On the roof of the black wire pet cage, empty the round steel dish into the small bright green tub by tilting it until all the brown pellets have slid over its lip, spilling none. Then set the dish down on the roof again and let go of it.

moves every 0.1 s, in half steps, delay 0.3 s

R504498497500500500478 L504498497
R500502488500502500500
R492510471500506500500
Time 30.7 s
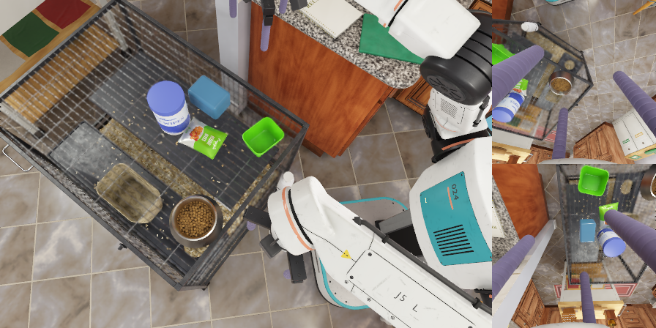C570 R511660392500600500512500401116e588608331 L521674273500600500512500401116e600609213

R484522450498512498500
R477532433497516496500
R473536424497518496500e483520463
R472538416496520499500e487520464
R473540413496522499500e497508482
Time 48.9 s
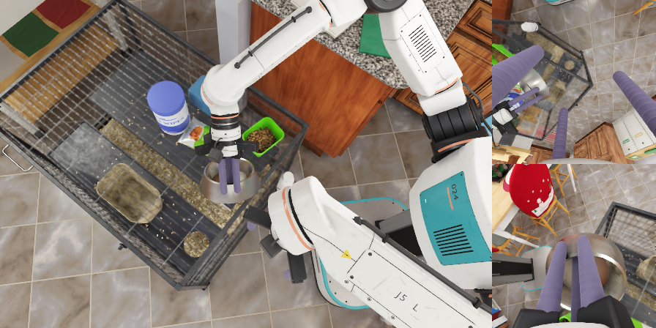C570 R493707304506567426416463459021e573635395 L521674273500600500512500401116e600609213

R449556447534502506500
R454568450534502506500
R462580460533500504500e457542390
R473590475531500504500e464548405
R483592487529502505500e474546415
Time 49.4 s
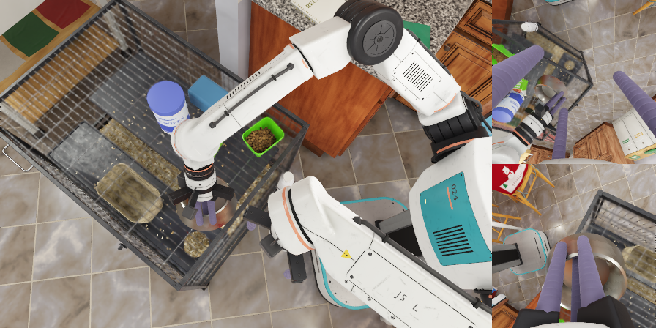C570 R478720288503588452418474449021e560632362 L521674273500600500512500401116e600609214

R490588492525502505500e479546425
R493572495517500505500e482544448
R495554497e483540473
R498536500e485530487
R502524502e488522492
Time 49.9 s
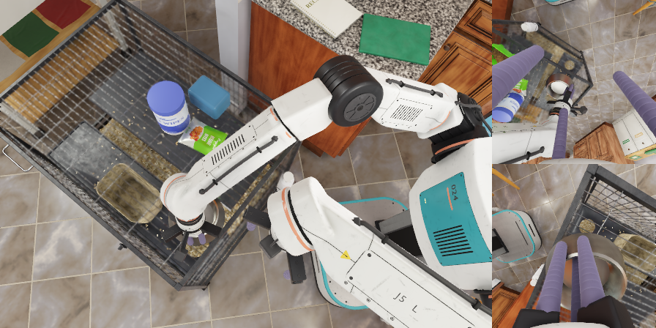C570 R470744281500598478418487444021e552642337 L521674273500600500512500401116e600609214

R502510502e493516495
R504506501e493514495
Re495510495
hold
R504506501502500500540
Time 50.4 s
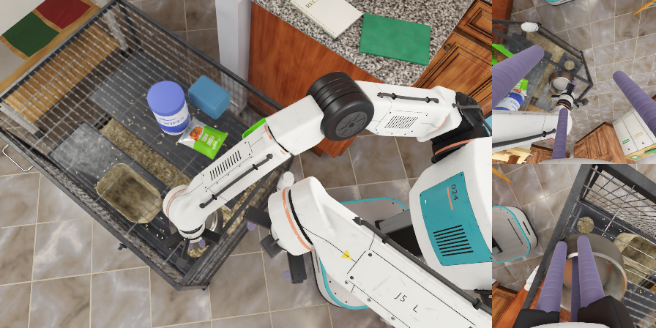C570 R469753280499598481419488443021e549648333 L521674273500600500512500401116e600609213

R504506501502500500540
R504506501502500502540
R504506501502500502540
hold
hold
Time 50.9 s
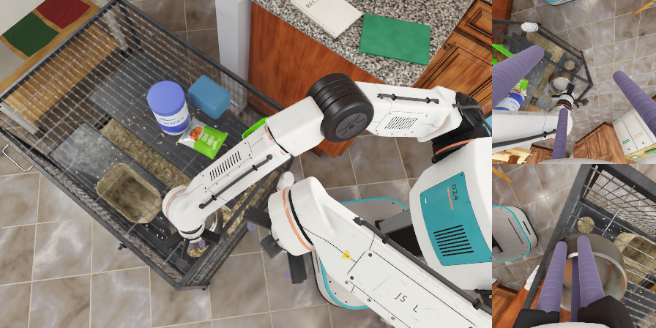C570 R469753280499598481418488443022e549648333 L521674273500600500512500401116e600609214

R502494502
R503478504
R503458504
R503434506
R503414507
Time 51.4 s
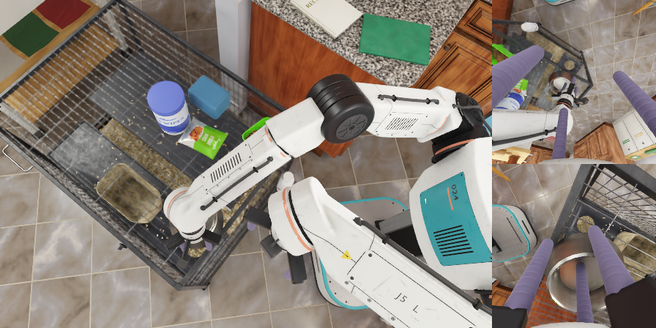C570 R469754280499598482419489443062e549648332 L521674273500600500512500401116e600609214

R504406509
R504410509e511478514
R503426506
R501444504
R503470504
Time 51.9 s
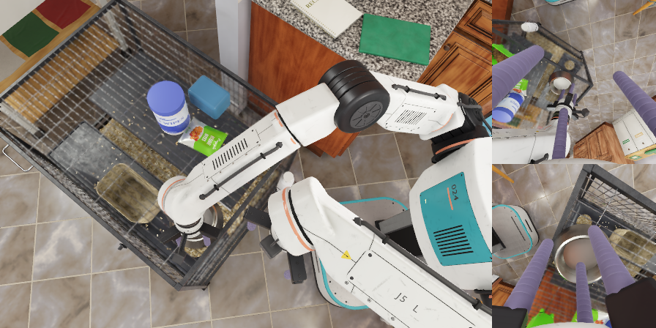C570 R469735282498598482419488443062e554639335 L521674273500600500512500401116e600609213

R502488502
hold
hold
hold
hold
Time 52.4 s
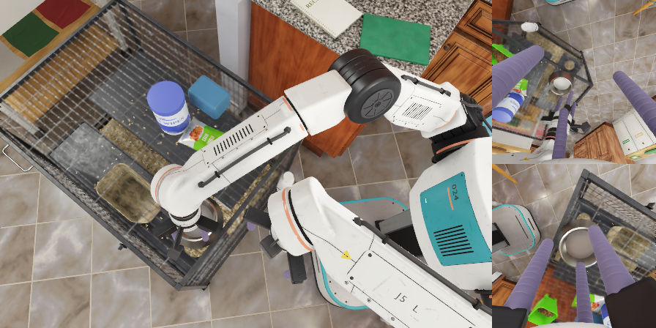C570 R469723283499598482419488443062e556635337 L521674273500600500512500401116e600609213

hold
R502500502
hold
hold
hold
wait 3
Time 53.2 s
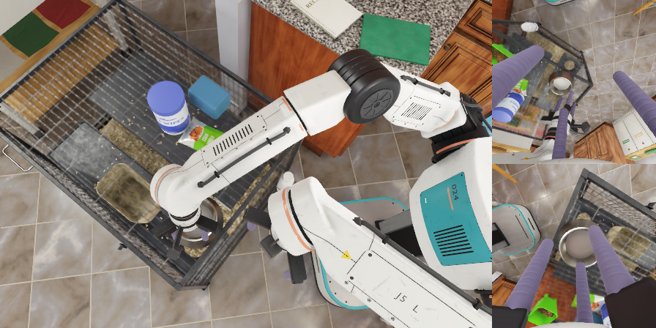C570 R469723283499598482419489443062e556635337 L521674273500600500512500401116e600609213

hold
hold
hold
hold
hold
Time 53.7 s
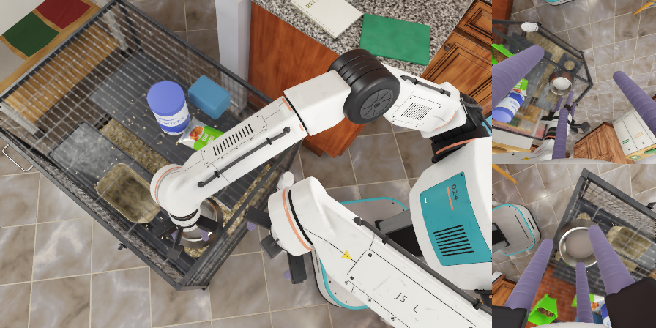C570 R469723283499598482419489443062e556635337 L521674273500600500512500401116e600609213

done
